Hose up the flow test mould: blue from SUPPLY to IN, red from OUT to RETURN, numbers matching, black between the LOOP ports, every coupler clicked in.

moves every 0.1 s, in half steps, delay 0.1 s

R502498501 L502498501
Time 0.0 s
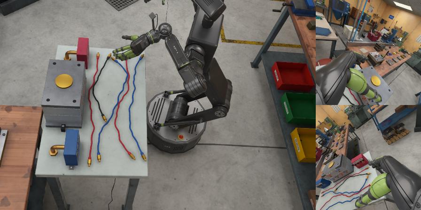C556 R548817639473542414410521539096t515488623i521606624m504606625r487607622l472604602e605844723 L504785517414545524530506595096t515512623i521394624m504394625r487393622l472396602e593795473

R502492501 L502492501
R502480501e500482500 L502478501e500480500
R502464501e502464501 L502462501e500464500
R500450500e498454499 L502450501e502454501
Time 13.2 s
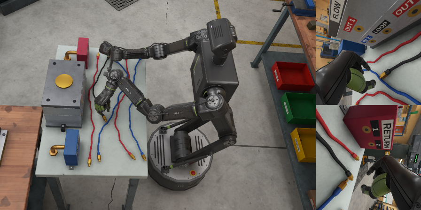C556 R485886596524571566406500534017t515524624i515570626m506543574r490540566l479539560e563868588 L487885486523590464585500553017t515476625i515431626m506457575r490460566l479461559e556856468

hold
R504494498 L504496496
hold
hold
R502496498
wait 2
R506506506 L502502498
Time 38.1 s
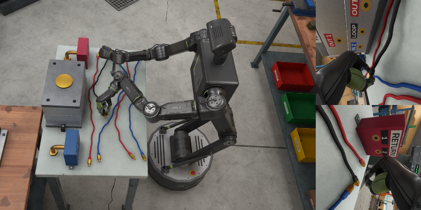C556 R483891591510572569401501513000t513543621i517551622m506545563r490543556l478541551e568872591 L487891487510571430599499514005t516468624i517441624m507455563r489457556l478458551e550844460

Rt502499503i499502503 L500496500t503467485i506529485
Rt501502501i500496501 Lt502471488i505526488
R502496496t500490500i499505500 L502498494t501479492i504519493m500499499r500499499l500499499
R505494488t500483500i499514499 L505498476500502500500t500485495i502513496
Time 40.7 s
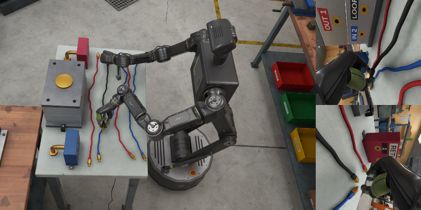C556 R485895584501572569400500501017t515524625i515569625m506543575r490540566l479539559e572876591 L488891467503571430600499502005t515467624i516440625m507455562r490457555l478458551e554845438

R504534502
R502526500
R502518498
R502508500
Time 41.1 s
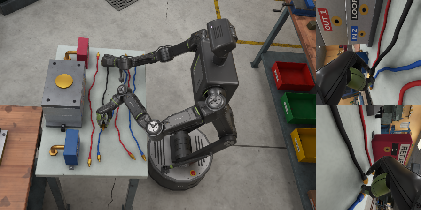C556 R485902584498572569400500497017t515524625i515569625m506543575r490540566l479539559e575878592 L488891467503571430600499503005t515467624i516440625m507455562r490457555l478458551e554845438

hold
hold
L502498500
Rt501502500i500499500
R502500500t501509498i501493499m500500499r500500499 Lt499485495
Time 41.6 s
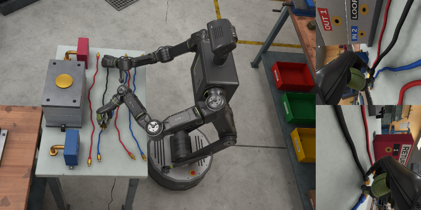C556 R485902584497572569400500497017t514524625i515569625m506543575r490540566l479539559e575878592 L488891467502571430600499502005t515467624i516440625m507455562r490457555l478458551e554845438

R502498500t502518495i502484496m500500497r500500497l500501498
Rt504529490i505472490l501500497
Rt504532485i506468484m500500497r500500497l501500497
Rt503528488i504472487m500500497r500500497l501501497
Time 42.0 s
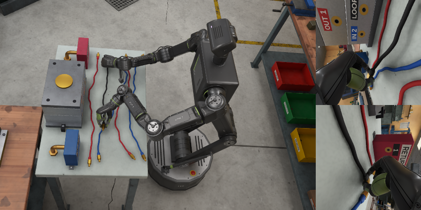C556 R485902584497572569400499497003t516535623i518562624m506544571r490540563l479539556e575878592 L488891467503571430600499502005t514467624i516440625m507455562r490457555l478458551e554845438

Rt504530485i504469484m500500497r500500497l501500498
Ri505470485m500500497r500500497l500500498
Rt504533484i506468484m500500497r500501497l500500498
R502494500m500500497l500501498 L502494500
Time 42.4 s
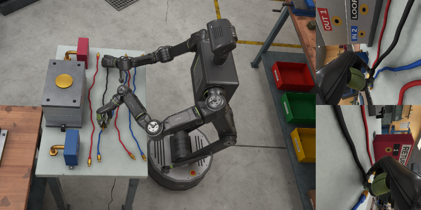C556 R485902584498572569400500497002t516535623i516561624m507544567r490540559l479539554e575878592 L488891467503571430600499503005t514467624i516440625m507455562r490457555l478458551e554845438

R502474500500498500500 L502472502500502500500e494482496
R500450496500494500500t503530486i506471486m500500497r500501498l500501499 L500452504500506500500
R499446484500482500500t501523491i504478491l500501498 L498450510502518500500
R497456472500470500500t500515495i503485495m500500497r500501498 L495464516500530500500
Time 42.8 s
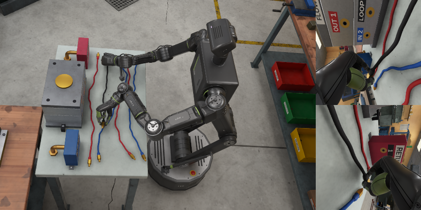C556 R485895583493572569400500490002t517535623i516561624m507544564r490541557l478541552e574876593 L487884468498571430600499496005t514467624i516440625m507455562r490457555l478458551e553841436

R493464468500464500500t499514496i502487496m500501498l500501499 L493474520500536500500
R493470468500462500500t500514495r499501499 L493482522500538500500t501484495
R494476466498462500500t500515495m500501500r499502500 L493486524502538500500
R496482464498464500500t501519493i503483494e501488524 L495490524502536500500t502482494i503516494
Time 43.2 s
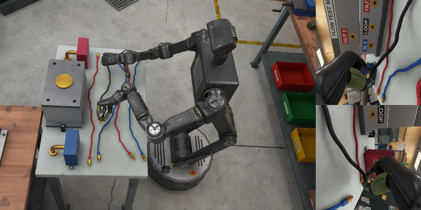C556 R482889575475572564407500463004t516534624i516561624m507545562r490542556l478542551e574875598 L485880473479571433595499469005t514467624i516440625m507455562r490457555l478458551e554838430

R498486462500464502500t502522492i504479492 L497496524500536500500
R498490462500462502500t502526489i505476490 L499500526500538502500
R498494460498462500500t503529487i505473488 L499504528502538502500e509492476
R498494462498464500500t503533484i506470485 L499506526502536500500
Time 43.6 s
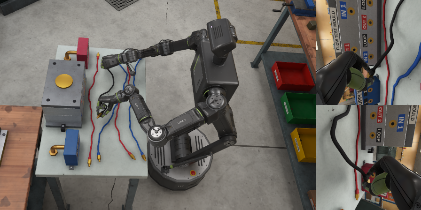C556 R481887567457572555421499439003t516534624i516560624m507545562r490543556l478542551e575873603 L483880479461571442583500444004t514467624i516440625m507455562r490457555l478458551e556837425

R500494460500462500500t504536482i507467483 L499506526500536500500
R500494460500462500500 L499504526500538500500
R498496460498464500500 L499504526500538500500
R498496462498464500500 L497504524502538500500t502481493i502518494
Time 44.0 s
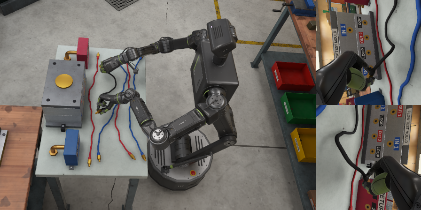C556 R480886557444572541441499419003t516535624i516560624m507545562r490543556l478542551e574870606 L482882485446571455564499423004t514467624i516440625m507455562r490457555l478458551e558836422

R498494462500462500500 L497506526502536500500t503477491i503521492
R498494462500462500500 L497506526500536500500t503473489i504525489
R498494462498464500500 L497506526500538500500t504470487i505528487
R496496462498464500500 L497506524502538500500t505467484i505531484
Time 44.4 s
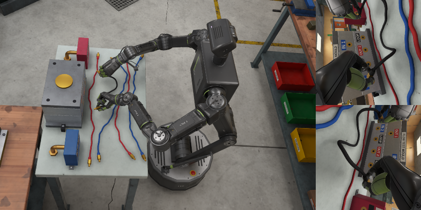C556 R478885548434572523466499406003t516535624i516560624m507545562r490543556l478542551e572866609 L480883492436571471540499408004t514467624i518441625m507455562r490457555l478458551e559834420

R490500462500462500500 L491510524502536500500t506463481i505533481
R482506461500462500500 L481514525500536500500
R470514463498466500500 L469520525500534500500
R463520468498472500500 L463522520502528500500i506533482
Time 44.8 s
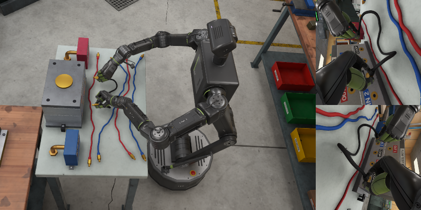C556 R474887539430572505492499400003t516535624i516560624m507545562r490543556l478542551e566861607 L475887498430571490514499401003t514466624i516441625m507455562r490457555l478458551e555828423

R471518477500482500500 L469516515502518500500
R483510485500488500500 L483510513502512500500
R488504489500492502500t503533483i506470485 L492508510500510500500t506470486i505526487
R494502492500494502500t502526489i504477491m500501499r500500499 L492498502t505477491i503519492m500499499l500499499
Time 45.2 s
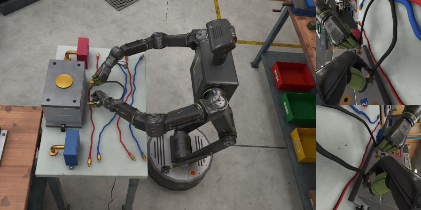C556 R468890535430572497503499400003t516535624i516560624m507545562r490543556l478542551e561860602 L469891501430571498503500400003t514467624i516441625m507455562r490457555l478458551e549815435

Rt501518493i503485495r500501498l500501499 L496490496t504481493i503516494l500500499
R502498500500500500500t501516494i501485495r500500499 Lt502482494i503514495
Rm500500501 Ll501500500
Rl501499501 Lt501482494m499501501l501500501
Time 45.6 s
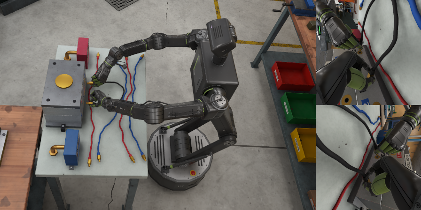C556 R468891535430571496504499400004t514534624i516561625m507546561r490543555l478543550e561860601 L468890501430571498503500400005t516467624i517441625m507454562r490457555l477458550e548809440

L506500500
R502498500 L504500500
R500498500 L502502500500500498500
R498498500 L498500500
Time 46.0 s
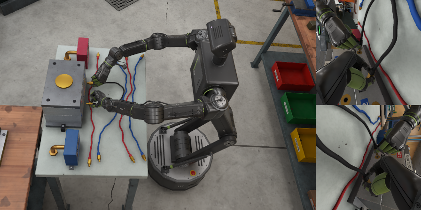C556 R467891535430571496504499400004t515534624i515561625m507546562r490543555l478542550e561860601 L468891500430572498503500400004t516467624i517441625m506455562r490457555l478458551e547808441

R494496500 L494498500500500498500
R494496498 L492498500500500498500e495494530
R494496498 L492496500e495504518
R494498498 L496498500e497504514
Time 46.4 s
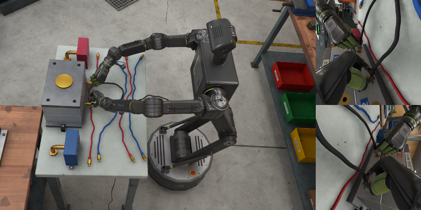C556 R466891535430571496504499400004t515534624i515561625m507546562r490543555l478542550e560859600 L465891501431572498503500400004t516467624i517441625m506455562r490457555l478458551e547807446

R494498498 L496498498e497504514
R496496500 L496498498e500504510
R496496500 L498498498e498508506
Rt502519493i503483493 L500498500e498504510
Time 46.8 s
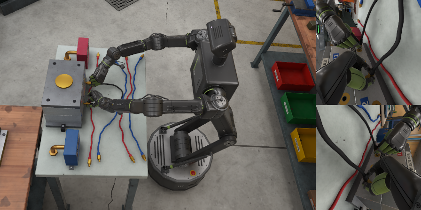C556 R464891534430572496504499400004t516534624i515561625m507546562r490543555l478542550e559859599 L464891500431572498503500400004t516467624i517441625m506455562r490457555l478458551e546808447

Rt502522491i504479491 Le498504508
R498498500t502526489i504476490 Lt501480493i501516494
Rt503529487i505473488 L500498498t501476491i502520492
Rt503533484i502470485 Lt501473488i503523489
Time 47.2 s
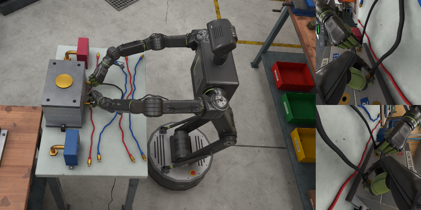C556 R464891535430571497504499400003t517534624i521560625m507546562r490543555l478542550e559859599 L464891501431572498503500400004t517467624i516441625m506455562r490457555l478458551e546808447

Rt504536481i501468482 Lt502469486i505527487
L500498498500500500500t503466484i505530485
Lt503464481i504533482
hold
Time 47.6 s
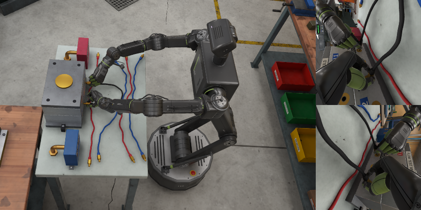C556 R464891534430572496504499400003t516535623i516560625m507546562r490543555l478542550e559859598 L464891500431573498503500400003t516466624i516441625m506455562r490457555l478458551e546808448

hold
R496496500 L496498498
R494496500 L494498498
hold
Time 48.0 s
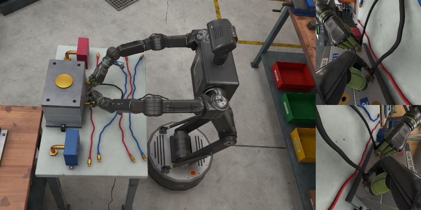C556 R464891534430572496504499400003t517535623i516560625m507546562r490543555l478542550e559858598 L464891500431573498503500400003t517466624i516441625m506455562r490457555l478458551e546808448

hold
R496498500
hold
hold
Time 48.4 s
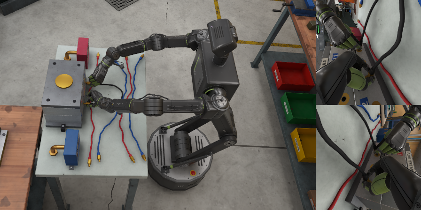C556 R464891534430572496504499400003t517535623i516560625m507546562r490543555l478542550e558858598 L464891500431573498503500400003t517466624i517441625m506455562r490457555l478458551e546808448

R502498500 L500496498e500506492
R506498500 L504496498e503506484
R510498500 L508498498e501506488
R514496501t502532484i506470485 L510496498e501508486
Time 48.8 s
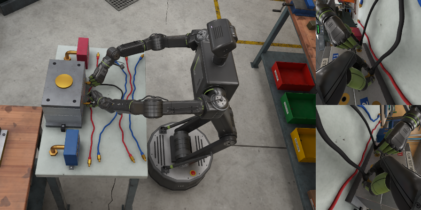C556 R464891534430571496504499400003t517535623i516560625m507546562r490543555l478542550e559859599 L464891500431572498503500400003t516466624i516441625m506455562r490457555l478458551e546809446

R514496501t500525489i504477490m500500499l500501500 L512496501t502467484i505531484
R510498500t499517494i502485495 L512498499t502475489i504524489m500499499
R508498500t500516494i501486495 Lt500482493i502516494l500500499
Lt500484494i502515495
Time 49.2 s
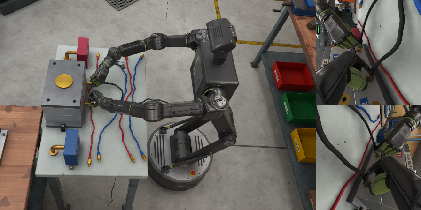C556 R466891535430571496504499400004t514535624i516561625m507546562r490543555l478543550e560859600 L465891500431572498503500400004t515466624i516441625m506454562r490457555l478458550e547810443

Rt503517494m500500501 Ll501500500
Lt501483494m500500501l501500501
hold
R502496498
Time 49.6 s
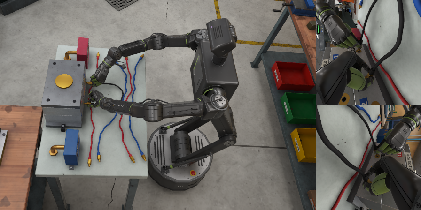C556 R466891535430571496504499400004t514534624i516561625m507546562r490543555l478543550e560859600 L465891500431572498503500400004t514466624i516440625m506454562r490457555l478458550e547810443

L504496500
R502496496
hold
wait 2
R504496502 L504496500500500498500
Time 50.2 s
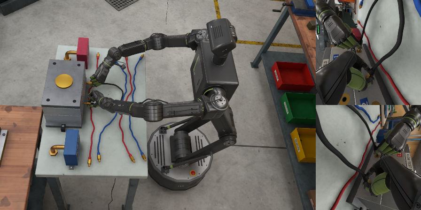C556 R466891534430571496504499400004t514534624i516561625m507546562r490543555l478543550e560859600 L465891500431572498503500400004t514466624i516440625m506454562r490457555l478458551e547809443

R504498504
L502494500500500498500e497498512
Rt504517494l500499501 L502498500500500498500e498502510
R498496500 L500498498e495504512
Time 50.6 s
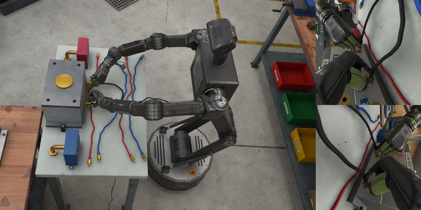C556 R466891535430571496504499400004t515534624i516561625m507546562r490543555l478543550e560859600 L465890501432573498503500400004t514466624i516440625m506454562r490456555l478458551e547808444

R494496500 L496496498e497502512
R494498498 L494498498e497504514
R494496498 L494498500e495508514
R494496500t501519493i502484494l501500500 L498498500e498506510
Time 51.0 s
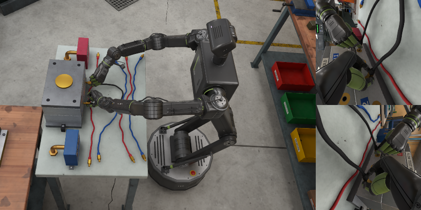C556 R465891535430572496504499400004t518534624i516561625m507546562r490543555l477542551e559859599 L464890500432574498503500400004t514466624i516440625m506454562r490456555l478458551e546809446

R494496502t500522491i503480492 L498498500e498504510
Rt500525489i504476490 Le500502508
Rt500529487i505473488
Rt501531485i506470485 Lt502480492i504520492
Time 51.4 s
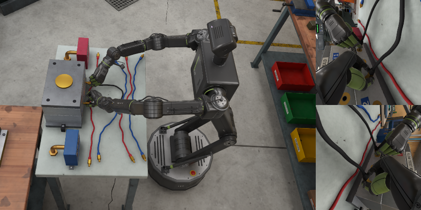C556 R465891534430572496504499400003t518536623i516561625m507546562r490543555l478542551e559859599 L463890500432574498503500400004t515466624i516440625m506454562r490457555l478458551e546809446

Rt501534482i507467482 Lt502481493i503519493
Lt501483494i502516494
Ri507466482
hold
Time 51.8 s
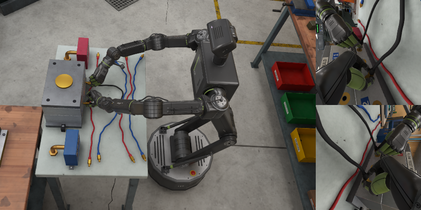C556 R465891534430572496504499400002t519536623i516561625m507546562r490543555l478542551e559859599 L463890500432574498503500400004t515466624i516440625m506454562r490456555l478458551e546809446

R498496502
hold
Lt501481493i503518493
R500494502 Lt502478491i504521491
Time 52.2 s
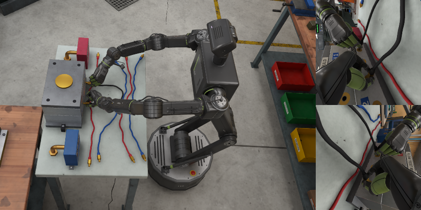C556 R465891534430572496504499400002t519536623i516561625m507546562r490543555l478542551e559859599 L463890500432574498503500400004t515466624i516440625m506454562r490457555l478458551e546809446

Rt500533483 Lt502474489i504525489
R502496504 Li503524489
hold
Lt503471487i503527486
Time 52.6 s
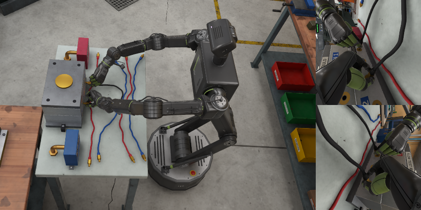C556 R465891535430572496504499400002t518536623i516561625m507546562r490543555l478542551e559859599 L463890500432574498503500400004t515466624i516441625m506454562r490457555l478458551e546809446

R498498504 Lt504467484i506531484
R498498502 Lt504464482i507533482
R496496500t500533482
Lt503470486i505528486
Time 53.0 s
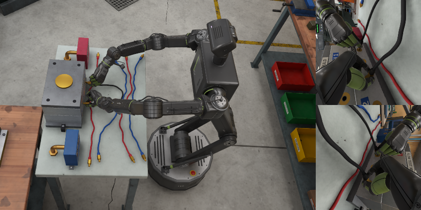C556 R465891535430572496504499400002t518536623i516561625m507546562r490543555l478542551e559859599 L463890500432574498503500400003t515466624i516441625m506454562r490457555l478458551e546809446

R500498502 Lt502477491i504520492m500500499l500500499
Lt501483494i502514495
R500500502 Lt501481493i501516493
R502500498t499533482i507466481 Lt502478491i501521491m500500501l500500501
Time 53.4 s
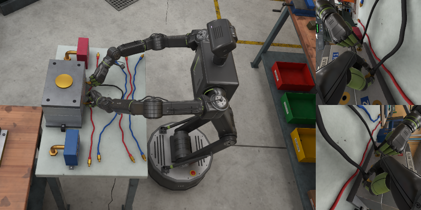C556 R465891535430572496504499400002t517536623i516561625m507546562r490543555l478542551e559859599 L463890500432574498503500400004t516466624i517440625m506454562r490457555l478458550e546809446

Lt502474489i503524489
R500498498 Lt501480493i502518493
Rt502528487i505471486 Lt501480492l501500500
R498496498t502527488i505473487 Lt502476490i502522490
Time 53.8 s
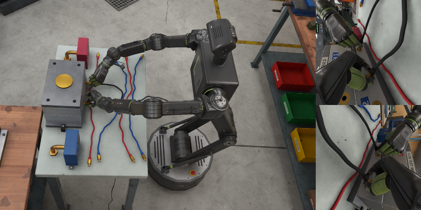C556 R465892535430571497504499400002t513535623i516560625m507546562r490543555l478542551e560859599 L463890501432574498503500400004t516466624i517440625m506454563r490457555l477458550e546809446

Rt503531485i505469484 Lt502472488i504526488
R498496498t504534483i506467482 Lt503469486i504529486
Lt503466483i503532483
R496496498 Lt504464482i506533482
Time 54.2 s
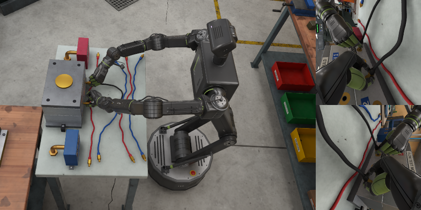C556 R464892535430572497504499400002t514535623i516560625m507546562r490543555l478542551e559859599 L463890501432574498503500400003t516466624i516441625m506454563r490457555l478458550e546809446

Lt503470486i505528486
R496496498 L502498498t501477491i503520491m500500499
R496494498 Lt501484494i502514495
R494494498500502502500
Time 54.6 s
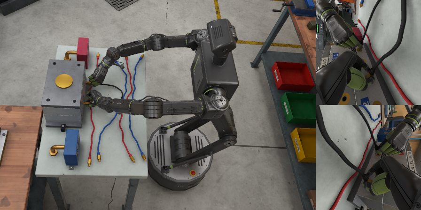C556 R464892535430572497504499400002t514535623i516560625m507546562r490543555l478542551e559859598 L463890501432574498503500400004t516466624i516440625m506454562r490457555l478458550e546809446

hold
R494496500500502502500
R494496500
hold
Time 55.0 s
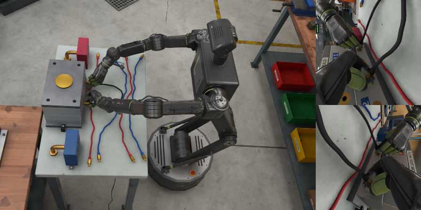C556 R464892535430571497503499400002t514535623i516560625m507546562r490543555l478542551e559859598 L463890501432573498503500400004t516466623i516440625m506454562r490457555l478458550e546809446

Rt505534482
hold
R496496500
hold
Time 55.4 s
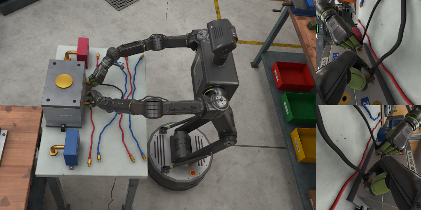C556 R464892535430571497503499400002t514535623i516560625m507546562r490543555l478542551e559859598 L463890501432574498503500400004t516466623i516440625m506454562r490457555l478458550e546809446

hold
R498496500
R500496498 Lt500484494i503516494m500501501
hold
R500498500
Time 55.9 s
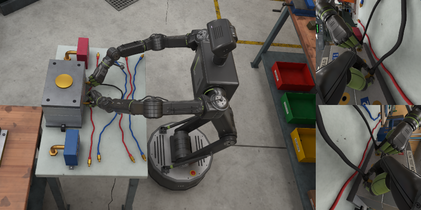C556 R464892535430571497503499400002t514535623i516560625m507546562r490543555l478542551e559859598 L463890500432574498503500400004t516466623i516440625m506455562r490457555l478458550e546809446

R502494500
hold
R502496500
R504498502 Lt500481494i502517494
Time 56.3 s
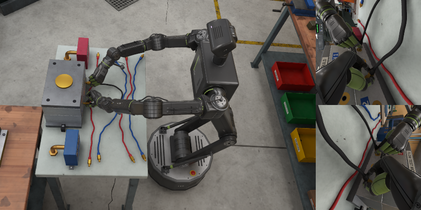C556 R464891535430571497503499400002t514536623i516560625m507546562r490543555l478542551e559859599 L463890500432574498503500400004t516467623i516440625m506455563r490457555l478458550e546809446

R502498504 Lt501478491i503521491r500500501
R498498502t504529487i505472487 Lt502474489i504524489
R496498500500502500500t504521492i504479492m500500499l500501499 Lt502471487i505528486
R496496500t504524490i504476490 Lt501477491i504522491r500500499
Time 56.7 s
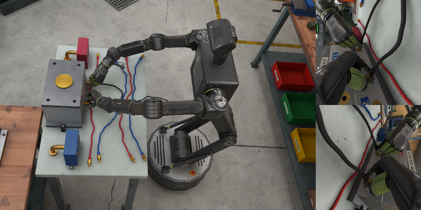C556 R464892535430571497503499400003t514535623i517560625m507546562r490543555l478542551e559859599 L463890500432574498503500400003t515466623i516441625m506455563r490457556l478458550e546809446

R498496502t504528487i503473487m500499500 Lt500484495i501515495m500499499
R502498500t504532485i503470485l501499501
R502500500t506535482i506467482r500500501 Lt501482493i502517493
Lt502478491i504521491m500500501
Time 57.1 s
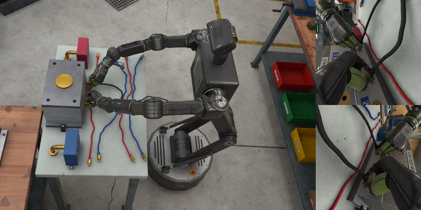C556 R464892535430571498502499400002t514535623i517560625m507545562r490543555l478542550e560859599 L463890500432574498503500400004t515467624i516440625m506454562r490457555l478458550e546809446

R502502500 Lt503474489i505525489
R504500498 Li504523489
R500500498 Lt501481493i502517493
R498500500t506533483i506469484 Lt502478491i504520491
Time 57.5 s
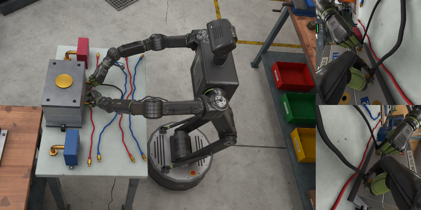C556 R464892535430571498502499400002t514535623i516560625m507545562r490543556l478541551e560860599 L463890500432574498503500400003t515466624i516441625m506455562r490457555l478458550e546809446

Rt505527488i505475489r500500499 Lt503474489i505524489
R498496500t505530486i505472487
Rt505533483i506469484 Lt501483494i502516494m500500499
Rt506535482i507467482 Li503515495
